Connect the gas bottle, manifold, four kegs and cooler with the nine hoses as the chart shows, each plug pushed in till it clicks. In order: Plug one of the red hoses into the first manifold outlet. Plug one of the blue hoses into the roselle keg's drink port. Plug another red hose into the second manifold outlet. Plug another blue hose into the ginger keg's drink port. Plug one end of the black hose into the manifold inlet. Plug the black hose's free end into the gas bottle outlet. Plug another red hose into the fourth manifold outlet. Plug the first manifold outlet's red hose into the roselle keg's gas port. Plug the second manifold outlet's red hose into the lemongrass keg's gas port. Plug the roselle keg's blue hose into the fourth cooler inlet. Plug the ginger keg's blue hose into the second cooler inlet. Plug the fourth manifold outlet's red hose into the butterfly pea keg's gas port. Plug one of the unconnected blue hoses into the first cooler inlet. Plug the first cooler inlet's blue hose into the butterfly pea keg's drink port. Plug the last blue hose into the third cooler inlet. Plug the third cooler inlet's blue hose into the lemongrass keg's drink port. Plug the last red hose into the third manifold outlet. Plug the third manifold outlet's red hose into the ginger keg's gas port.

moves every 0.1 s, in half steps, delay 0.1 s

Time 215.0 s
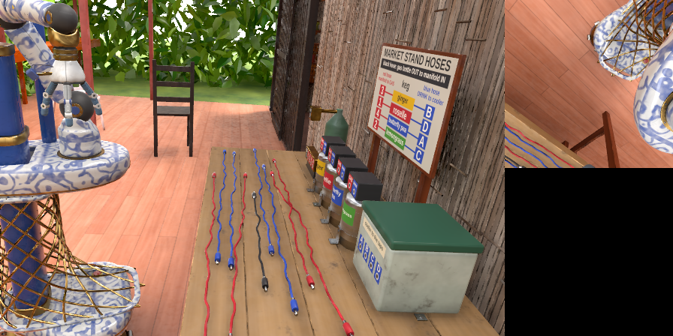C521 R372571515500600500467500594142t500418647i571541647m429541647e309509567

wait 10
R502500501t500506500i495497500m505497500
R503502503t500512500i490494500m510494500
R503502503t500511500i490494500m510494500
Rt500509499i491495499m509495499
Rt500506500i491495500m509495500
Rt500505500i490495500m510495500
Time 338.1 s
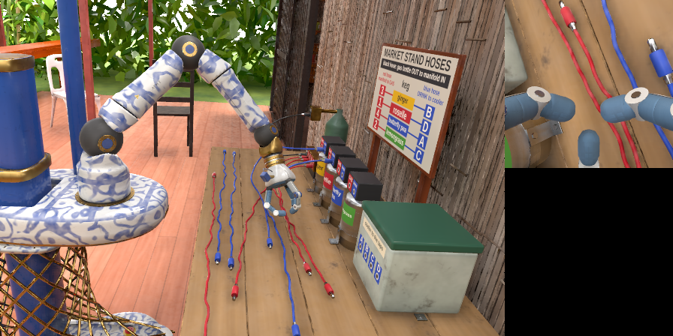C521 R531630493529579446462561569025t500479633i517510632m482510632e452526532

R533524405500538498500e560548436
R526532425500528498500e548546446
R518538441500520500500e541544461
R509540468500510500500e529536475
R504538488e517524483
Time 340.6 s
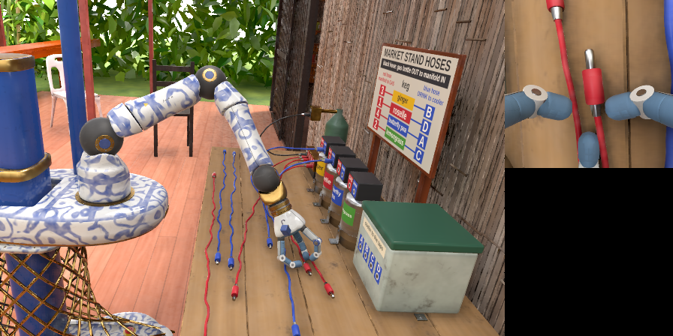C521 R540650466549579462438562548030t500477633i520511632m480511633e467545531

R498502496500536498500
R498502498500538498500i500503501m500502501
R498500498500538500500i500504501m500502501
R496502496500538500500i500504501
R496502496500538500500i500504501
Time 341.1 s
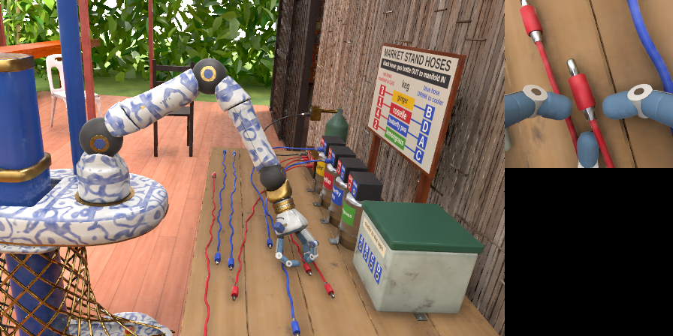C521 R539650465535579449456562565029t500477633i520510632m480511633e468538514

R494502496500538500500i500504501m500501500
R494504494500538500500i500504501m500501500
R494504494500538500500i500504501
R498504494500538500500
R500504494500536500500i500505502
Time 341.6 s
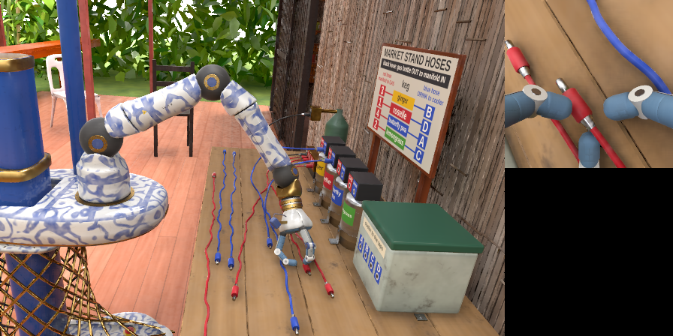C521 R537650464518578441478562575029t500477633i519510632m480512633e470542511

R500504496500524500500
Ri500505501
hold
Rm499500501
Rt500503500i497501501m502499501
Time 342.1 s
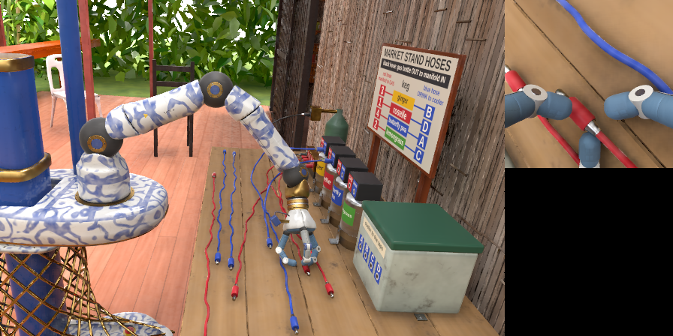C521 R536650463508579439490562578030t500477633i520511633m480512632e472545509

Rt500505500i495499500m504497500
R500506500t500505500i495498500
Rt500504500i495498500m505497500
Rt500504500i495499500m505498500
R500504500t500504500i495499500m505498500
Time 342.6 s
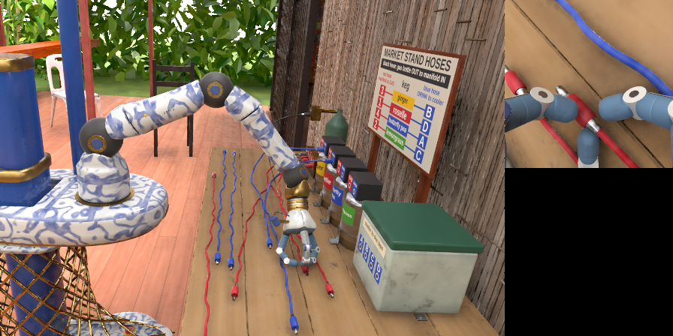C521 R536651463508579439490562578019t500482633i516507633m484508633e473546510

Rt500504500i495499500m505498500
Rt500499500i495499500m501500500
Ri495498500
Rt500500499i499500500m502499499
Rt500505498i496499497m506498497
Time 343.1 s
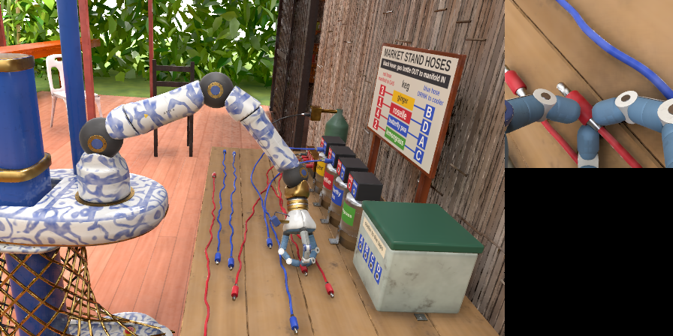C521 R536651463508578438491562578013t500483633i510505633m487507633e473546510

hold
hold
Ri495498497m506497496
Rt500502499
R500506500
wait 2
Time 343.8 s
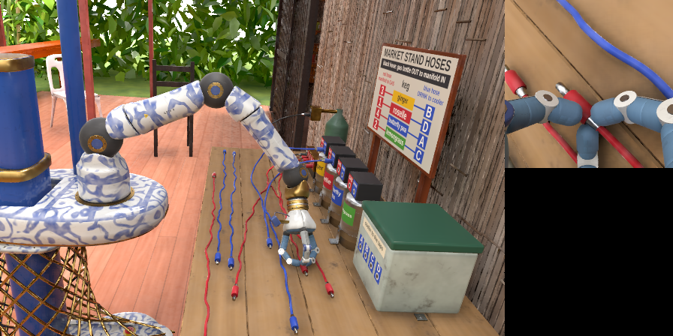C521 R537651463508578438491562578010t500485631i510505632m488506632e473546510

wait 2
R500490500
R500476504500500500500
R498456508t500501500i494499496m506499497
R498442514t500501500
R497432520500492500500t500502500i493498495m507499496
